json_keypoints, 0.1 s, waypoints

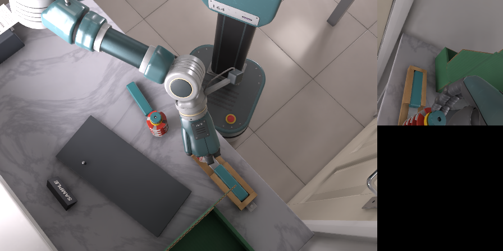R 435 85 135, -1 1 -100, 75 66 0, 17, tips 13 30 124, 24 61 124, 7 64 126, -10 43 56, -22 42 51. Camera 609 119 981, -23 -11 -97, -40 92 -1
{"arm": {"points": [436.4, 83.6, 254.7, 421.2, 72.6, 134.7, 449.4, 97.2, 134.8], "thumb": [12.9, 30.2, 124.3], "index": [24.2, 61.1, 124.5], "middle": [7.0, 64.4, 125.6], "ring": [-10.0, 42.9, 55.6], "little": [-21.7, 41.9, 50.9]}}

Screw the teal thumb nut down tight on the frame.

{"arm": {"points": [435.4, 84.8, 254.7, 425.5, 78.0, 134.7, 443.9, 92.5, 134.7], "thumb": [21.9, 54.2, 115.3], "index": [21.7, 52.7, 121.9], "middle": [5.5, 51.0, 119.8], "ring": [-10.1, 43.5, 55.3], "little": [-21.3, 41.8, 50.8]}}
